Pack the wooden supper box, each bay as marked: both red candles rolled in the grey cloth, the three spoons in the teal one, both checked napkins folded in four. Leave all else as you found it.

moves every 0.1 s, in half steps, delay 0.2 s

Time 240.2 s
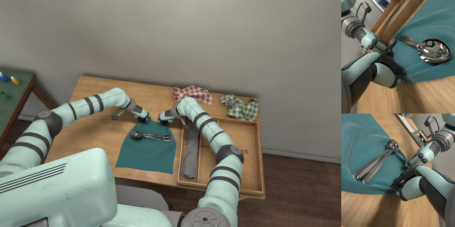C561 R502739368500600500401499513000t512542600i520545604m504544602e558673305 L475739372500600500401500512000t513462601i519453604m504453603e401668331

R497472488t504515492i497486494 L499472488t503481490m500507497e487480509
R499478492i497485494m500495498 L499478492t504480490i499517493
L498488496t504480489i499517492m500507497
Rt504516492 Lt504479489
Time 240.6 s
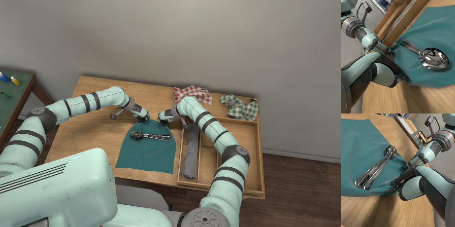C561 R502733366500600501401500513000t512542600i521544604m504543603e561671305 L474733370500600500401500512000t512462602i517453604m504454604e397664333

Ri501484492m501494497 Lm500508497
R500496498t507519491
Rt506519490
Rt505519490i499483492m500493497 Li497517492
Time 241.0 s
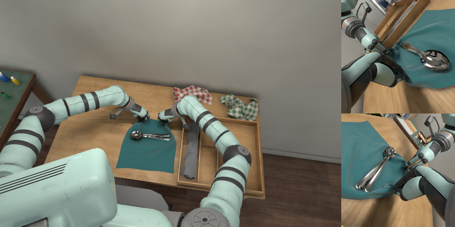C561 R502733366499600500401499513000t510540601i516545605m504544604e561671305 L474733370500600500401500512000t513463602i520454605m504454604e397664333

Lt503478488
hold
Rm500492496
L500496498
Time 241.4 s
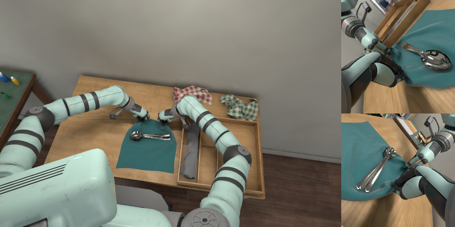C561 R502732366500600500401500513000t512541601i519544604m504544604e562671305 L474733370500600500401500512000t512463602i518454605m503455604e397664333

Rt504519489 L500496496
hold
hold
R499494492504500500500 L499490492504500498500
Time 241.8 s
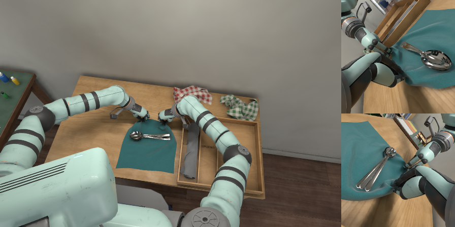C561 R502732366499600500401499513000t512541601i519543604m504543604e562671305 L474733370500600500401500512000t511463602i517453605m503455604e397664333

R499490488510500499500 L497484484510500499500
R499486484510500499500e523492490 L494480477510500499500
R500484480510500499500 L494478475510500499500
R500486478510500499500 L494480475510500499500
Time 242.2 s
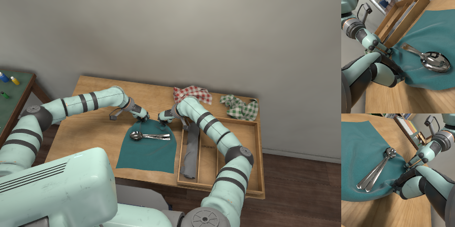C561 R502732365500600504401499513000t512542601i519543604m504543604e564671303 L474731368501600504401500512000t511463602i517454605m503455604e395663333

R498490478510500499500 L494484473510500499500
R498494476510500499500 L495490471510500499500
R498494474510500499500 L495494471510500499500
R499494472510500499500 L495494469510502499500
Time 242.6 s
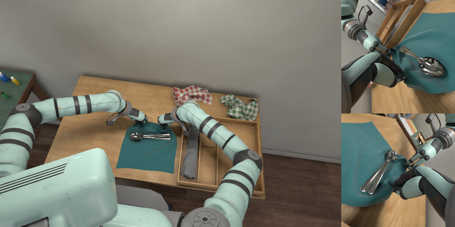C561 R502729360501599513401499513000t512542601i519544604m504543604e571670299 L473727363502599513401500512000t511463602i517454605m503455604e387659332

R497496468510500499500i497484492 L495494467508502499500
R497498468510500499500 L495496467508500499500
R499498470510500499500 L493498469510500499500e485500493
R497500472510500499500 L495502469510500499500
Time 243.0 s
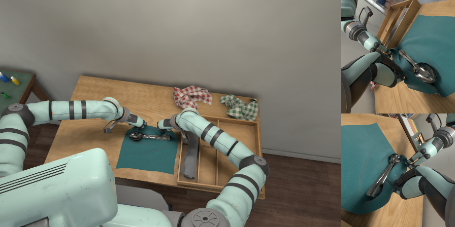C561 R502729355502598520401499513000t512542601i519543604m504543604e574670295 L472727357503598520401500513000t511463602i517454605m503455604e383659331

R497506472508500499500 L497506470508500499500
R497510472508500499500i497485492 L495510471508500499500
R497512472508500499500 L495514471510500499500
R498512476508498499500 L496514476510500499500
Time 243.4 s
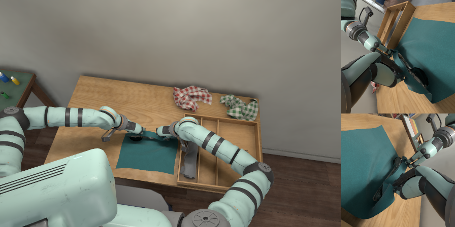C561 R501730349503596528401500513000t512542601i519543604m504543604e577672289 L471728350504596527401501513000t511463602i517454605m503455604e379662328

R498510482508500499500 L498510482508500499500
R499506488506500501500 L499506488
L498500496502500500500
hold
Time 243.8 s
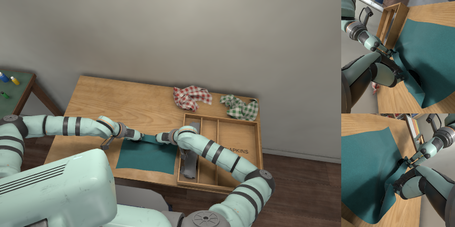C561 R501733345504594533401500513000t511542601i518543604m504544604e578675285 L470731347505594533401501513000t511463602i517454605m503455604e377667325

hold
hold
R499500492 L499502492
R497504486502500500500 L497506486502500500500
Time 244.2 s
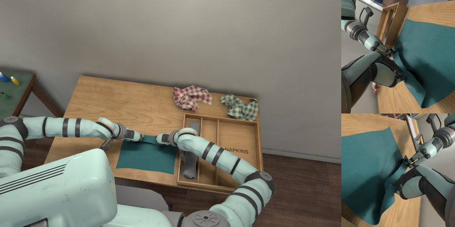C561 R501733344503594534401499512000t511542601i518543604m504544604e578675285 L470731346505594534401500513000t511463602i517454605m503455604e377667324

R498506480504500498500 L498508482504500500500
R498508478 L496508480
R500510478502500500500 L496510480502500498500
R498510478502500500500 L496512480502500498500
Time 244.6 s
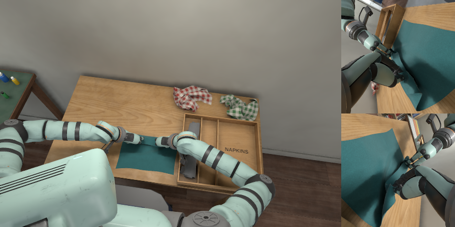C561 R501735341504593536401500512000t511542601i518543604m504544604e579677282 L470733343505593536401500513000t511463602i517454605m503455604e376670322

R500508482502500500500 L496510482502500500500
R499506486502500500500 L495506488502500500500
L497502494
R500498496
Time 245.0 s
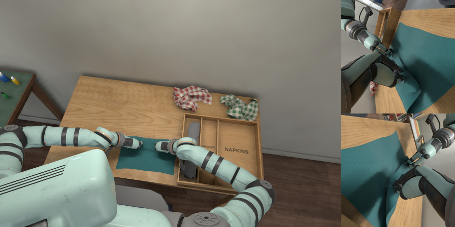C561 R500737337504593537401499512000t511542601i518543604m504544604e579679279 L469736340505593537401501513000t511463602i517454605m503454604e375673319

hold
R500498498
hold
hold
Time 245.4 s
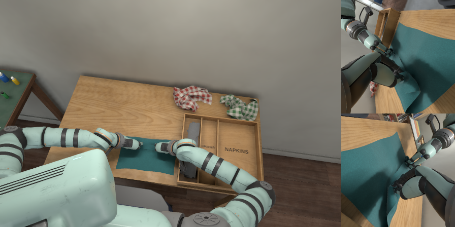C561 R500737337504593537401499512000t511542601i518543604m504544604e579680278 L469736339506593537401501513000t511463602i517454605m503454604e374674319

hold
hold
hold
hold
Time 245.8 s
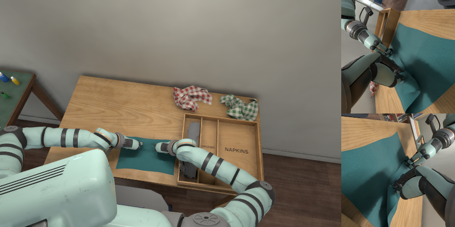C561 R500737337504593537401499512000t511542601i518543604m504544604e579680278 L469736339506593537401501513000t511463602i517454605m503454604e374674319

hold
hold
hold
hold
hold
hold
R500498498
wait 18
Rt505518490 L498498498t505478488
R502498496t504512494i499489494m500495497 Lt504484493i500513495m500505498
R504498496t503496501i500501499m499503500 L496498498t502499500i500502499m500498500
R504496496t502490504i500504501m499504501 L494498497t501507502i500497501m500497501
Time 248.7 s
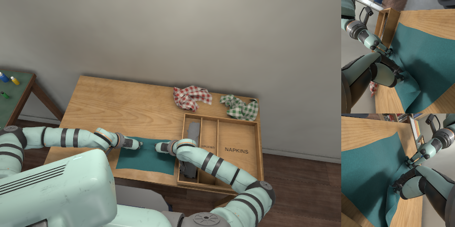C561 R500737337504593537401499512000t511542601i518543604m504544604e579680278 L469736339506593537401501513000t511463602i517454605m503454605e374674319

R504496496t502481504i499511501m500508501 L494498497t501514502i500490500m500491500
R504496496t503484504i499506501m500503501 L496496496t501510501i500495500m500497500
R503492494496500500500t501486501i499509500m500507500 L496490496496500502500t500510501i500490500m500492500
R503484494492500501500t500498500i500501500m500502500 L496484496492500501500t500503500i500497500m500498500
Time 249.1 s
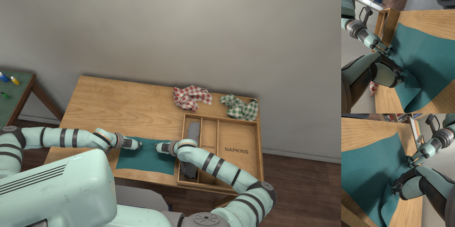C561 R501737336504593537401499512007t512530604i518550605m503550605e580679277 L468736339505593537401501513010t513471604i518449605m503448605e373674318

R503478494490500501500t500496500i500505500m500507500 L497478494490500501500t500506500i500494500m500494500
R501474492490500501500t500500499i500501500m500502500 L497474492490500501500t500502500i500499500m500498500
R501474490490500501500t500494500i500506500m500507500 L497476492490500501500t500507500i500494500m500493500
R501476490490500501500t500499500i500501500m500501500 L495478490490500501500t500502500i500498500m500498500
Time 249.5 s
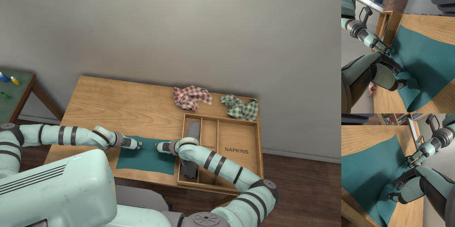C561 R502734335503595531401499512020t513523605i517555605m503555606e582675279 L467733338504595531401500513022t513478604i518442605m503443605e373669321

R499482484488500501500t500494500i500506500m500506500 L493484483488500501500t500507500i500493500m500493500
R498484478486500501500t500499500i500501500m500502500 L494488477486500501500t500502500i500498500m500499500
R499486470486500501500t500493500i500507500m500507500 L495490471486500501500t500507500i500494500m500494500
R497488464488500503500t500499500i500501500m500501500 L493490467488500503500t500502500i500499500m500499500
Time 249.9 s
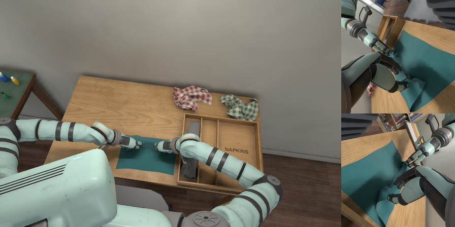C561 R502730332502597523401499512028t513519605i517560605m503560606e583671281 L466729335504597523401501513033t512483604i518437605m503437605e372665323

R495488461488500503500t500494500i500506500m500506500 L493490465488500503500t500507500i500494500m500493500
R495488463486500501500t500499500i500501500m500501500 L493492465486500501500t500502500i500499500m500498500
R497492470486500501500t500493500i500506500m500506500 L493494469486500501500t500507500i500493500m500493500
R498494476486500503500t500489500i500510500m500510500 L494496477488500501500t500511500i500490500m500490500
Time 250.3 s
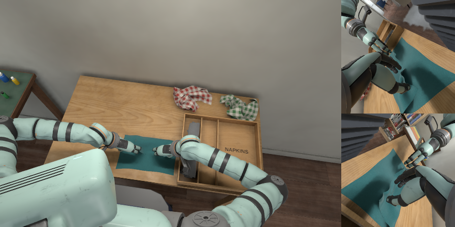C561 R501728324501599513401499513037t513515605i518564605m503564606e585669280 L464728328502599513401501512042t512488605i518433605m503433605e371663323

R499494488t500484500i500515500m500515500 L497496488492500501500t500512500i500488500m500488500
R498496496
Li500496500
hold
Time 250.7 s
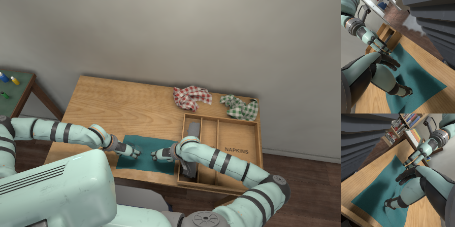C561 R501727320500600506401499513062t512502605i518577606m503576606e586668281 L463727324501600506401501512064t512499605i518422605m503422606e370662323

R500500496i500502500m500502500 L500498496t500502500i500498500m500499500
R499506490498500500500 L501506490498498500500i500499500
R496516482496500500500t500499500 L500516482496496500500t501502500i500499500m500498500
R494522475496500500500 L498524476496494500500i500499500
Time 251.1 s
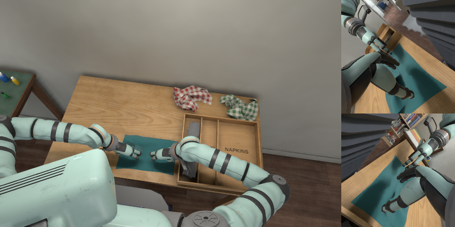C561 R501727319500600505401499513071t512498605i518581606m503581606e586669280 L463727323501600505401501512070t512502605i518419605m503419605e370663323

R496526474496500500500t500498500i500501500m500502500 L499526472496494502500t500501500i500498500
R496526476496500502500 L498528476496494502500t500501500i500499500
R496526482496500502500 L498526482496494500500
R497526488 L499524488
